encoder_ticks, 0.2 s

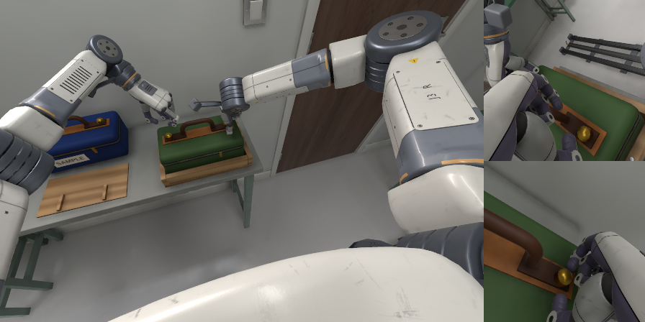R joints 99 30 -119 96 -125 59 -90, 625 -129 141, -1 0 -100, 99 -13 -1, 20, tips 17 23 106, 17 71 108, 6 43 74, -10 41 66, -21 39 59. L joints 80 14 -71 43 109 -95 -90, 627 72 201, 0 -1 -100, 51 86 -1, 20, tips 17 -22 106, 17 -71 108, 6 -44 74, -10 -40 66, -22 -39 59. Torso joints 731. Base. Camera 120 -23 633, 56 -18 -81, -30 -95 0
3174,2389,697,3142,623,2719,1024,20,17,23,106,17,71,108,6,43,74,-10,41,66,-21,39,59,2960,2202,1235,2538,3290,968,1022,20,17,-22,106,17,-71,108,6,-44,74,-10,-40,66,-22,-39,59,731,0,0,2048

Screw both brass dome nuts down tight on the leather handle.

3187,2441,674,3140,672,2531,758,20,17,22,106,17,72,108,6,43,74,-10,40,66,-21,39,60,2960,2203,1235,2538,3290,969,1022,20,17,-22,106,17,-71,108,6,-44,75,-10,-40,66,-21,-38,59,731,0,0,2048
